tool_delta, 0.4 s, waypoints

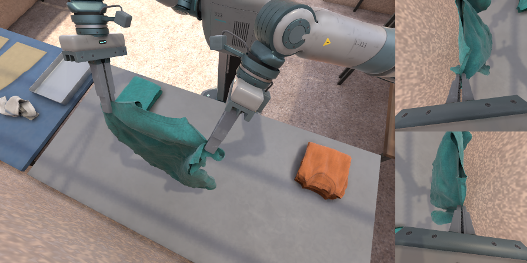R -249 433 266, -5 78 -62, -45 -57 -69, 3. L 7 433 158, -43 78 -46, 18 57 80, 5. Base. Camera 979, -5 91 40, 100 6 0

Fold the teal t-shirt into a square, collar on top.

R510499501500499499501 L490499498500501500502 B498551497
